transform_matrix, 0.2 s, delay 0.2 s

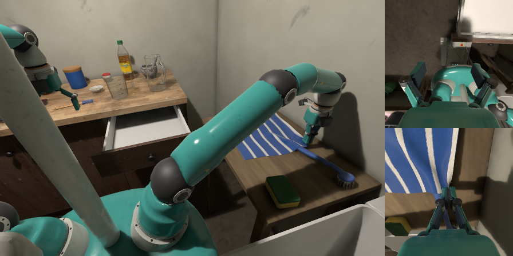R 184 -756 897, 0 2 -100, -12 -99 -2, 2. L 423 124 1082, 0 0 -100, 0 -100 0, 96. Camera -231 -185 1367, 80 -19 -57, -27 -96 -6
right matrix: 0.993 -0.120 0.001 0.184 -0.120 -0.993 0.019 -0.756 -0.001 -0.019 -1.000 0.897; gripper: 0.002
left matrix: 1.000 0.000 -0.001 0.423 0.000 -1.000 0.000 0.124 -0.001 0.000 -1.000 1.082; gripper: 0.096

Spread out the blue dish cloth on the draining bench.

right matrix: 0.994 -0.114 -0.004 0.188 -0.114 -0.992 -0.051 -0.702 0.002 0.051 -0.999 0.946; gripper: 0.000
left matrix: 1.000 0.000 0.000 0.423 0.000 -1.000 -0.001 0.125 0.000 0.001 -1.000 1.082
